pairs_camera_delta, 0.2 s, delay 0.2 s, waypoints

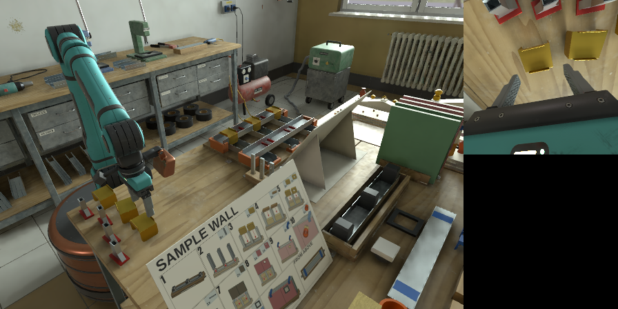R -263 146 844, 4 84 54, -68 -37 63, 81. Base. Camera 664, -4 -84 -53

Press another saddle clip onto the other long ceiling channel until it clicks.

position x=-7 y=+19 z=-6 rotation rx=-0.4 ry=+0.1 rz=+0.3 | base forward=+0 left=+0 turn_left=+0.0
